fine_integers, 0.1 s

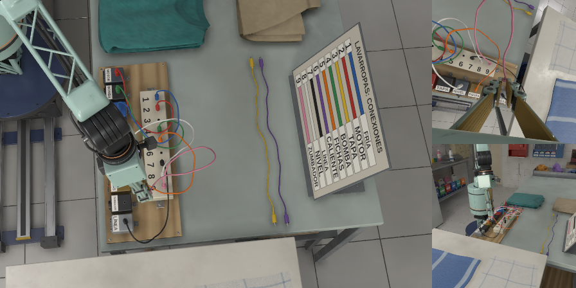R 560 -813 180, 16 -19 -97, 15 -97 21, 11. Base. Camera 644 -1233 1686, 7 33 -94, 99 -11 4
56020,-81332,17998,29188,2451,2210,1129,0,0,0

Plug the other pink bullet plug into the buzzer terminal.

52573,-80814,17832,30132,767,3788,0,1,-13,2
